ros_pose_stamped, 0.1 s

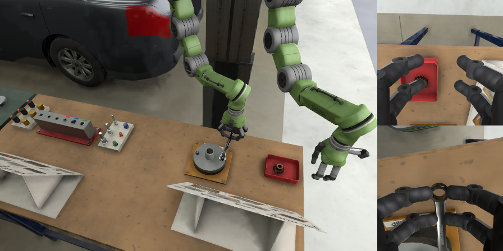R 381 108 42, 4 0 -100, 14 99 1, 13, tips 18 -15 129, 18 14 130, -18 11 130, -18 -11 130. L 535 431 146, 0 0 -100, 100 -1 0, 40, tips 18 28 147, 18 -28 147, -18 -28 147, -18 28 147. Base. Camera 1052 141 885, -61 -21 -76, -28 96 -4
right_pose: {position: {x: 0.3814, y: 0.1076, z: 0.0422}, orientation: {x: 0.072, y: 0.997, z: 0.003, w: 0.020}}
right_gripper: {position: 0.0132}
right_thumb: {thumb_x: 0.0184, thumb_y: -0.0150, thumb_z: 0.1295}
right_index: {index_x: 0.0184, index_y: 0.0141, index_z: 0.1302}
right_middle: {middle_x: -0.0184, middle_y: 0.0112, middle_z: 0.1302}
right_ring: {ring_x: -0.0184, ring_y: -0.0109, ring_z: 0.1301}
left_pose: {position: {x: 0.5347, y: 0.4313, z: 0.1463}, orientation: {x: 0.710, y: 0.704, z: 0.000, w: 0.000}}
left_gripper: {position: 0.0401}
left_thumb: {thumb_x: 0.0184, thumb_y: 0.0280, thumb_z: 0.1471}
left_index: {index_x: 0.0184, index_y: -0.0281, index_z: 0.1465}
left_middle: {middle_x: -0.0184, middle_y: -0.0282, middle_z: 0.1468}
left_ring: {ring_x: -0.0184, ring_y: 0.0278, ring_z: 0.1468}
base: {forward: 0.0000, left: 0.0000, turn_left: 0.000}

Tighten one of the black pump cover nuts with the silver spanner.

right_pose: {position: {x: 0.3903, y: 0.1416, z: 0.0436}, orientation: {x: 0.201, y: 0.979, z: 0.004, w: 0.019}}
right_gripper: {position: 0.0000}
right_thumb: {thumb_x: 0.0184, thumb_y: 0.0012, thumb_z: 0.1175}
right_index: {index_x: 0.0174, index_y: -0.0095, index_z: 0.1122}
right_middle: {middle_x: -0.0194, middle_y: -0.0097, middle_z: 0.1161}
right_ring: {ring_x: -0.0194, ring_y: 0.0093, ring_z: 0.1169}
left_pose: {position: {x: 0.5348, y: 0.4316, z: 0.1460}, orientation: {x: 0.710, y: 0.704, z: 0.000, w: 0.000}}
left_gripper: {position: 0.0402}
left_thumb: {thumb_x: 0.0184, thumb_y: 0.0281, thumb_z: 0.1471}
left_index: {index_x: 0.0184, index_y: -0.0282, index_z: 0.1465}
left_middle: {middle_x: -0.0184, middle_y: -0.0283, middle_z: 0.1467}
left_ring: {ring_x: -0.0184, ring_y: 0.0277, ring_z: 0.1466}
base: {forward: 0.0000, left: 0.0002, turn_left: 0.000}
